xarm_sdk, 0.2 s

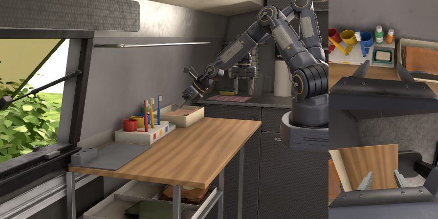R 392 -285 982, 0 0 -100, -100 0 0, 60. L 623 17 939, 71 2 -71, 3 -100 0, 79. Base. Camera 9 1850 1239, 34 -93 -16, -94 -35 0
right.set_servo_cartesian([391.8, -284.8, 981.7, 179.8, 0.1, -89.9])
right.set_gripper_position(467)
left.set_servo_cartesian([623.0, 17.0, 939.4, 179.8, -45.1, 2.1])
left.set_gripper_position(607)
base.move(0.0, 0.0, 0.0)

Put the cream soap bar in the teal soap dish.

right.set_servo_cartesian([390.9, -284.3, 981.8, 179.8, 0.2, -89.9])
right.set_gripper_position(580)
left.set_servo_cartesian([593.0, 16.3, 960.7, 179.9, -44.9, 2.1])
left.set_gripper_position(639)
base.move(0.0, 0.1, 0.0)
